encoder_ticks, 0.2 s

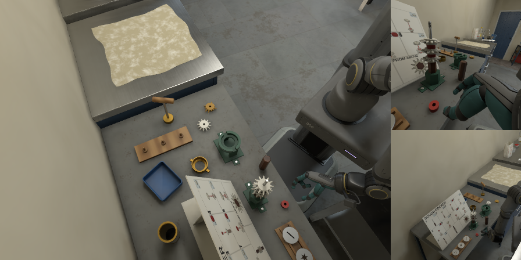R joints -34 34 7 129 110 -60 34, 388 72 59, 61 -10 -79, -16 -99 1, 19, tips 12 17 104, 13 62 105, 5 37 63. Torso joints 569. Camera 741 7 888, -29 -37 -88, -72 70 -5
1658,2440,2131,3519,3301,1369,2436,19,12,17,104,13,62,105,5,37,63,569

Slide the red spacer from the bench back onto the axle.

1656,2451,2133,3513,3301,1371,2440,20,12,17,104,13,62,105,5,37,62,569
